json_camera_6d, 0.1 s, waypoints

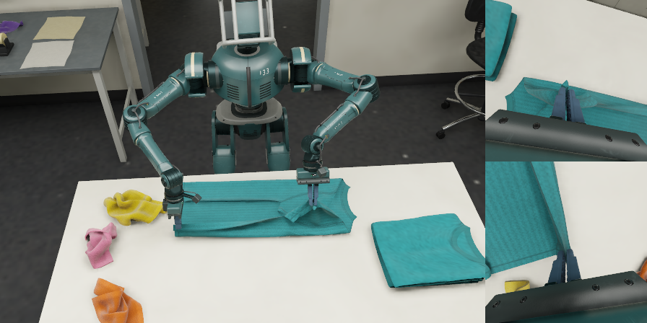R -238 235 1772, 4 84 54, 2 54 -84, 5. L 251 143 1699, 5 96 27, -100 5 1, 5. Base. Camera 2281, -4 -70 -71
{"right": {"position": [-0.238, 0.235, 1.772], "rotation": [0.999, -0.039, -0.007, 0.015, 0.539, -0.842], "gripper": 0.005}, "left": {"position": [0.251, 0.143, 1.699], "rotation": [0.005, 0.267, -0.964, -0.999, 0.050, 0.009], "gripper": 0.005}, "base": [0.000, 0.000, 0.000]}

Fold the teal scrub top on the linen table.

{"right": {"position": [-0.237, 0.233, 1.777], "rotation": [0.999, -0.043, -0.006, 0.017, 0.507, -0.862], "gripper": 0.007}, "left": {"position": [0.251, 0.130, 1.720], "rotation": [0.009, 0.261, -0.965, -0.999, 0.046, 0.003], "gripper": 0.007}, "base": [0.000, 0.000, 0.000]}
